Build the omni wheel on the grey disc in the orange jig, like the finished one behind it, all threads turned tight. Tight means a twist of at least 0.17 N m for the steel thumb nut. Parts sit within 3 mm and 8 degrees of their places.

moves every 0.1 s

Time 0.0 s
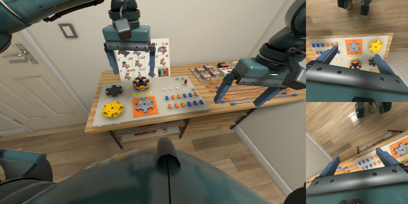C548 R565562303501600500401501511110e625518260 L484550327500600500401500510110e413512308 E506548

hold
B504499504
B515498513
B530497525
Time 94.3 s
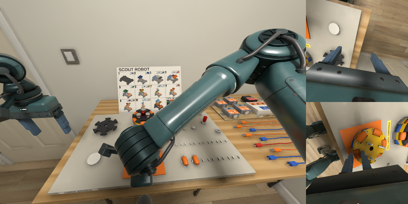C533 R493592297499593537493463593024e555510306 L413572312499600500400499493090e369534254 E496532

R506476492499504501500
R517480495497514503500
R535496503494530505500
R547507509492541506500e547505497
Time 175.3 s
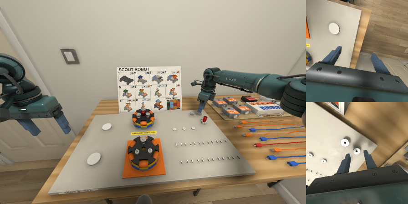C533 R574594374501600499565500576040e594531303 L413572312499600500400499492090e368535254 E496532

R499505500
R499511500
R500515500
R501516500
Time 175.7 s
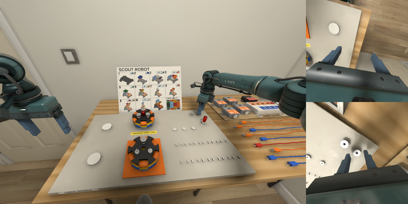C533 R573597374501600499565500576040e594533303 L413572312499600500400499492090e368535254 E496532

R501513500
R500508500
R500504500
R500501500500500500473
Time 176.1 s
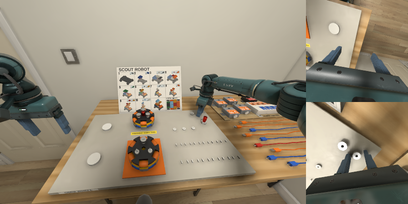C533 R574602374501600499565500576040e594535304 L413572312499600500400499492090e368535254 E496532

hold
hold
hold
hold
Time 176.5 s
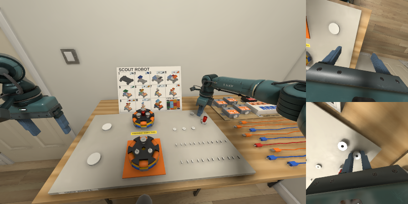C533 R574602374501600499565500576023e594535304 L413572312499600500400499492090e368535254 E496532

hold
R500499500
R500493500
R498486499500498500500
R491478493500490500500
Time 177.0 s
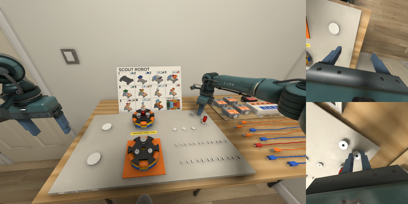C533 R573599374501600499564500577022e594534303 L413572312499600500400499492090e368535254 E496532

R482473486500479500500e505481493
R471478478500466500500
R462488471500456500500
R458494468499452500500
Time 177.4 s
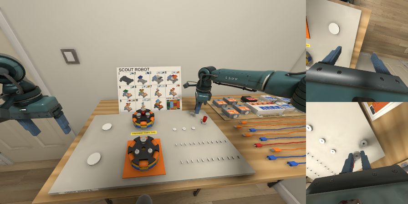C533 R561591365501600500522500598022e597527300 L413572312499600500400499492090e368535254 E496532

R458494468499451500500
R458495468499451500500
R458495469500451500500e494494502
R458495469500451501500e490493504
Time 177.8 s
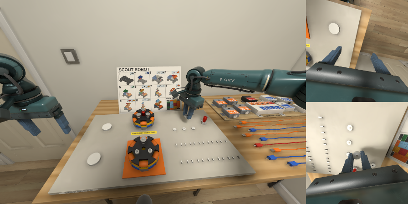C533 R543589351502600500450501586022e596525300 L413572312499600500400499492090e368535254 E496532

R458494468499452500500
R458494468499452500500
R458495469499451500500
R459495469499451500500
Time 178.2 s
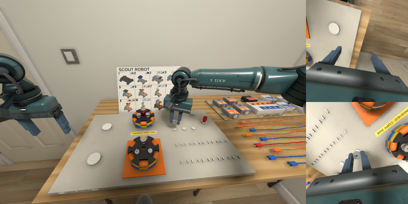C533 R524586338502600500405502530022e589524304 L413572312499600500400499492090e368535254 E496532

R459495468500452500500e477495509
R458495468500452501500e473495509
R458494469499451500500e470498510
R458494468499451500500e467500510
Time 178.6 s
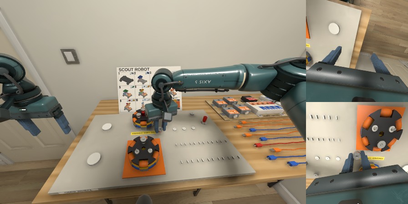C533 R508584326501600501406502466022e578522308 L413572312499600500400499492090e368535254 E496532

R459494468500451500500e466499508
R460495469500453501500e465500506
R462496472499456501500
R471498478499466500500
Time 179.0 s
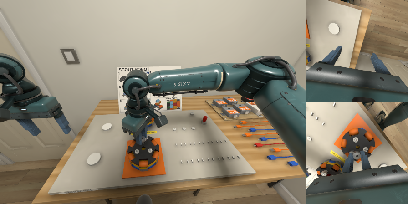C533 R490582312501600501452501412022e562523311 L413572312499600500400499492090e368535254 E496532

R481501485500477500500
R490504492500488501500
R496506498500495501500
R500504500500499500500
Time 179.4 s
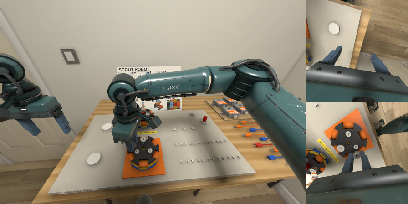C533 R483583307501600500481501402022e557524312 L413572312499600500400499492090e368535254 E496532

hold
hold
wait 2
R503501500
R506502499
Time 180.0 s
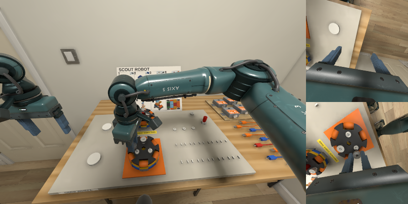C533 R483583307501600500481501402022e557524312 L413572312499600500400499492090e369535254 E496532

R506502498
R504502499
R502503499
R501504500
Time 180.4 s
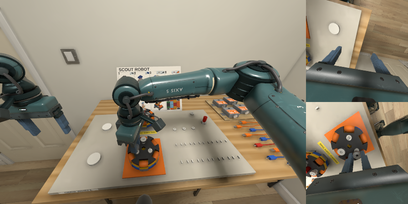C533 R485584306501600500481501402022e559525312 L413572312499600500400499492090e368535254 E496532

R500505500
R500504500
R500503500
R500501500
